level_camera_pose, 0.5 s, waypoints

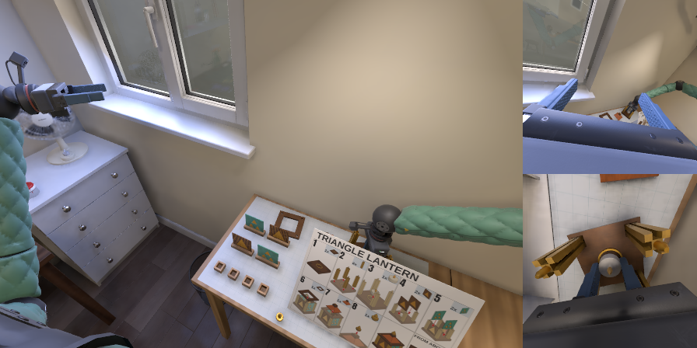R 396 820 466, 0 100 0, 9 0 100, 36. L -415 259 599, 89 7 45, 46 -19 -87, 110. Base. Camera 867, 0 67 74, 100 0 0
R599705367500600500509500600036 L396565400589507545546481413110 B500500500

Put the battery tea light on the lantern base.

R599706367500600500509500600032
